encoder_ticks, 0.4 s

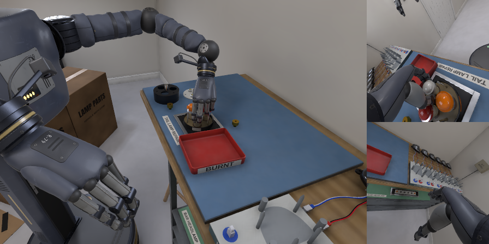R joints 69 70 -45 136 70 -95 58, 431 -262 208, 0 0 -100, 100 0 0, 96, tips 15 -12 123, 21 106 124, 4 106 125, -13 107 122, -28 104 102. L joints 93 50 -103 88 126 -59 -63, 540 189 71, 0 0 -100, -2 100 0, 33, tips 15 -23 124, 24 -71 125, 6 -70 125, -10 -41 63, -21 -40 57. Torso joints 691. Base. Camera 595 -430 497, -14 79 -59, 98 18 1
2835,2842,1536,3598,2848,969,2709,96,15,-12,123,21,106,124,4,106,125,-13,107,122,-28,104,102,3108,2612,881,3044,3479,1374,1326,33,15,-23,124,24,-71,125,6,-70,125,-10,-41,63,-21,-40,57,691,0,0,2048

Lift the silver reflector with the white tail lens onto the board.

2834,2842,1535,3598,2846,970,2710,96,15,-12,123,21,106,124,4,106,125,-13,107,122,-28,104,102,3160,2615,881,3050,3498,1338,1351,17,16,-33,122,23,-65,124,6,-64,123,-10,-40,59,-21,-40,55,692,0,0,2048
